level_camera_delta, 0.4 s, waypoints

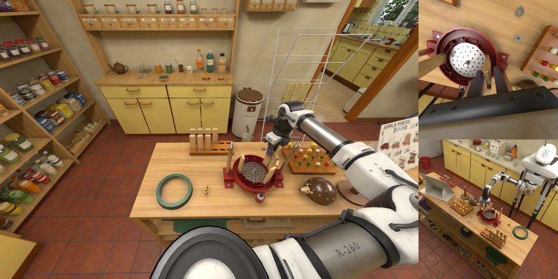R 293 499 435, 0 100 0, 86 0 51, 24. Base. Head 0 44. Camera 666, 0 69 72, 100 0 0

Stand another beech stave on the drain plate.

R500484500500500500499 B500500500 E498500
